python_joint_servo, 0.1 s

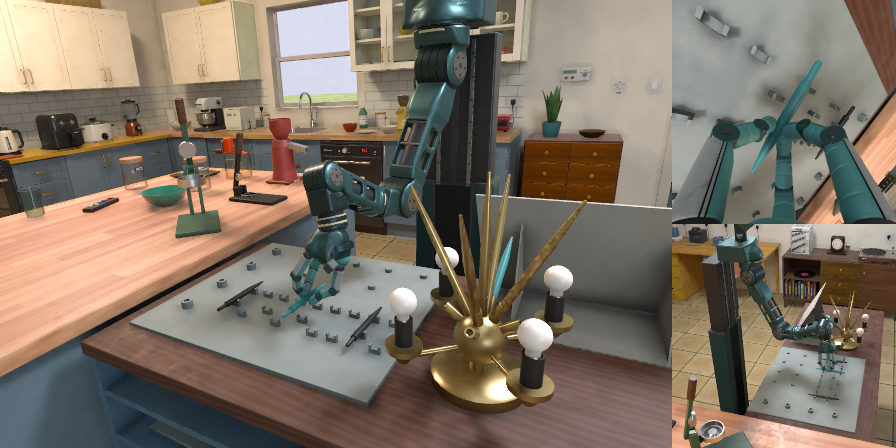R joints 15 25 93 18 -113 77, 534 -142 62, 19 -42 -89, 0 -90 43, 5, tips 0 -19 153, 6 3 147, -6 3 147. Torso joints 743. Base. Camera 1201 335 481, -82 -48 -31, -49 87 -6
arm.servo_j([0.256, 0.439, 1.625, 0.311, -1.968, 1.342])
arm.gripper.move(0.005)
arm.move_thumb(0.000, -0.019, 0.153)
arm.move_index(0.006, 0.003, 0.147)
arm.move_middle(-0.006, 0.003, 0.147)
torso.move(0.743)
base.move(0.000, 0.000, 0.000)

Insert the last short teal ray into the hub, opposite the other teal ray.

arm.servo_j([0.235, 0.427, 1.696, 0.301, -1.975, 1.302])
arm.gripper.move(0.028)
arm.move_thumb(0.000, 0.016, 0.130)
arm.move_index(-0.021, -0.013, 0.121)
arm.move_middle(0.022, -0.013, 0.121)
